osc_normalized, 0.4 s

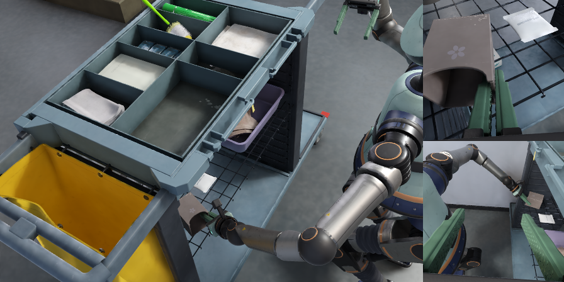R 289 -126 1116, -4 93 -37, 100 2 -5, 80. L 531 431 689, 77 -30 -56, -37 -93 0, 4. Camera 5 993 1904, 42 -52 -74, -85 -52 -11

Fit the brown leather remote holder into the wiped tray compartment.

[0.000, 0.000, 0.000, 0.000, 0.000, 0.000, -1.00, -0.131, -0.009, 0.251, 0.023, -0.048, -0.099, 0.99]
